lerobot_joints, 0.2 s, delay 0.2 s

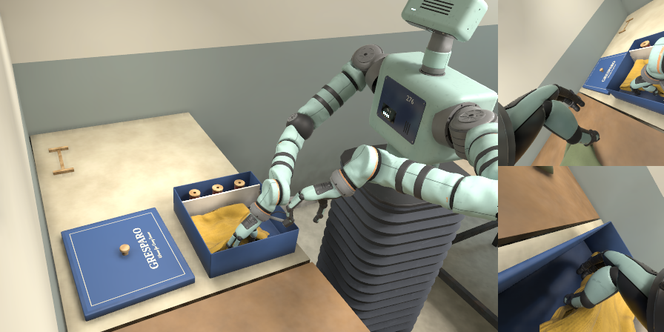R joints 52 7 -64 58 33 -65 71, 531 38 17, 4 -9 -100, 96 29 1, 40, tips 13 12 105, 18 65 106, 4 65 105. L joints 68 80 -71 131 62 -67 90, 452 217 272, 14 -3 -99, -97 20 -14, 49, tips 12 -9 105, 18 -70 105, 3 -70 105. Torso joints 340. Base. Camera 876 903 923, -31 -78 -55, -95 31 8
{"right_j1.pos": 52.5, "right_j2.pos": 6.7, "right_j3.pos": -64.2, "right_j4.pos": 58.5, "right_j5.pos": 32.8, "right_j6.pos": -65.2, "right_j7.pos": 71.4, "right_grip.pos": 50, "right_thumb_x.pos": 12.8, "right_thumb_y.pos": 12.4, "right_thumb_z.pos": 104.9, "right_index_x.pos": 17.6, "right_index_y.pos": 65.3, "right_index_z.pos": 105.6, "right_middle_x.pos": 3.5, "right_middle_y.pos": 64.9, "right_middle_z.pos": 105.1, "left_j1.pos": 67.8, "left_j2.pos": 80.4, "left_j3.pos": -71.1, "left_j4.pos": 131.2, "left_j5.pos": 62.0, "left_j6.pos": -67.4, "left_j7.pos": 90.1, "left_grip.pos": 61, "left_thumb_x.pos": 12.4, "left_thumb_y.pos": -8.5, "left_thumb_z.pos": 104.5, "left_index_x.pos": 18.0, "left_index_y.pos": -70.0, "left_index_z.pos": 105.3, "left_middle_x.pos": 3.4, "left_middle_y.pos": -70.3, "left_middle_z.pos": 105.2, "t1.pos": 339.8, "forward.pos": 0.0, "left.pos": 0.0, "turn_left.pos": 0.0}

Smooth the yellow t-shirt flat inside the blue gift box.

{"right_j1.pos": 52.3, "right_j2.pos": 7.1, "right_j3.pos": -64.5, "right_j4.pos": 59.1, "right_j5.pos": 31.9, "right_j6.pos": -66.9, "right_j7.pos": 71.8, "right_grip.pos": 48, "right_thumb_x.pos": 12.5, "right_thumb_y.pos": 12.7, "right_thumb_z.pos": 104.9, "right_index_x.pos": 17.6, "right_index_y.pos": 65.0, "right_index_z.pos": 105.5, "right_middle_x.pos": 3.5, "right_middle_y.pos": 63.9, "right_middle_z.pos": 105.1, "left_j1.pos": 67.8, "left_j2.pos": 80.4, "left_j3.pos": -71.1, "left_j4.pos": 131.2, "left_j5.pos": 62.0, "left_j6.pos": -67.4, "left_j7.pos": 90.1, "left_grip.pos": 61, "left_thumb_x.pos": 12.5, "left_thumb_y.pos": -8.5, "left_thumb_z.pos": 104.5, "left_index_x.pos": 17.9, "left_index_y.pos": -70.2, "left_index_z.pos": 105.3, "left_middle_x.pos": 3.5, "left_middle_y.pos": -70.3, "left_middle_z.pos": 105.2, "t1.pos": 339.8, "forward.pos": 0.0, "left.pos": 0.0, "turn_left.pos": 0.0}
